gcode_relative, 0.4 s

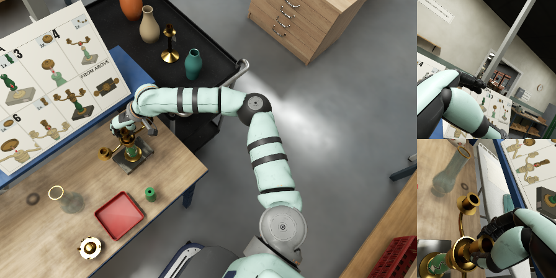R 574 -236 1082, 0 -1 -100, 73 69 -1, 18, tips 14 24 104, 21 54 105, 5 55 105. L 432 228 1434, -3 -100 -6, -96 4 -27, 81, tips 13 10 103, 18 -89 104, 3 -89 105. Base. Camera 188 -22 1952, 17 -39 -91, -80 -59 11

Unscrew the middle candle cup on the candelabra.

T1 G91 G1 X0.6 Y0.5 Z0.6 A-0.2 B-0.2 C45.1 S3.0
T1 M100 (thumb) -1.7 0.5 0.2
